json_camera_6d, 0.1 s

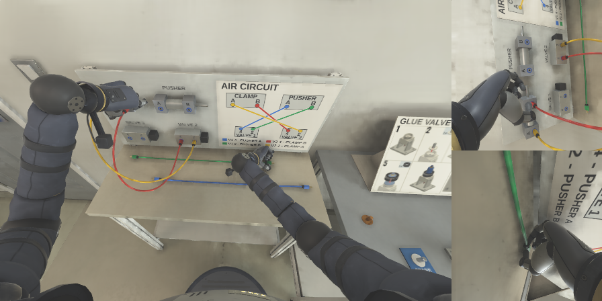R 201 58 795, 76 44 47, 6 -77 63, 5, tips 17 32 107, 18 60 109, 6 44 74, -10 40 66, -21 40 59. L -302 -120 540, -44 9 89, -76 49 -43, 17, tips 17 -24 106, 17 -69 107, 7 -43 74, -10 -40 66, -22 -39 59. Base. Camera 651, 0 -64 -77
{"right": {"position": [0.201, 0.058, 0.795], "rotation": [-0.641, 0.458, 0.615, 0.059, -0.770, 0.635], "gripper": 0.005, "thumb": [0.017, 0.032, 0.107], "index": [0.018, 0.060, 0.109], "middle": [0.006, 0.044, 0.074], "ring": [-0.010, 0.040, 0.066], "little": [-0.021, 0.040, 0.059]}, "left": {"position": [-0.302, -0.120, 0.540], "rotation": [0.474, 0.868, 0.150, -0.760, 0.489, -0.428], "gripper": 0.017, "thumb": [0.017, -0.024, 0.106], "index": [0.017, -0.069, 0.107], "middle": [0.007, -0.043, 0.074], "ring": [-0.010, -0.040, 0.066], "little": [-0.022, -0.039, 0.059]}, "base": [0.000, 0.000, 0.000]}

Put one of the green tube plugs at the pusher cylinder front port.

{"right": {"position": [0.202, 0.060, 0.796], "rotation": [-0.641, 0.460, 0.614, 0.059, -0.768, 0.638], "gripper": 0.000, "thumb": [0.019, 0.050, 0.096], "index": [0.022, 0.042, 0.096], "middle": [0.006, 0.044, 0.072], "ring": [-0.010, 0.040, 0.063], "little": [-0.021, 0.040, 0.057]}, "left": {"position": [-0.301, -0.120, 0.540], "rotation": [0.474, 0.868, 0.149, -0.760, 0.489, -0.428], "gripper": 0.017, "thumb": [0.017, -0.024, 0.106], "index": [0.017, -0.069, 0.107], "middle": [0.007, -0.043, 0.073], "ring": [-0.010, -0.040, 0.066], "little": [-0.021, -0.039, 0.059]}, "base": [0.000, 0.000, 0.000]}
